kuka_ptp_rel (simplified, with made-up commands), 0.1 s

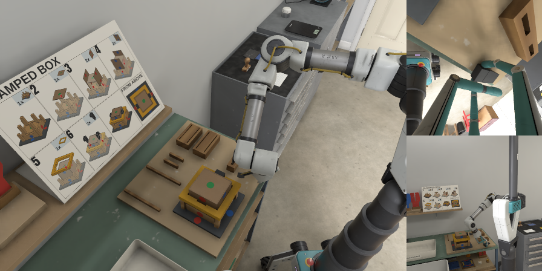R joints 89 31 -126 99 -97 83 1, 379 -227 25, -17 -44 -88, -31 -83 47, 56, tips 0 53 154, 22 12 200, -22 12 200. Torso joints 509. Base. Camera 665 468 1027, -5 -68 -73, -100 6 1

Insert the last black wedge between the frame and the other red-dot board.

PTP_REL {A1 1.20, A2 0.27, A3 0.56, A4 0.78, A5 0.89, A6 1.03, A7 -0.14}
GRIP(41.0)
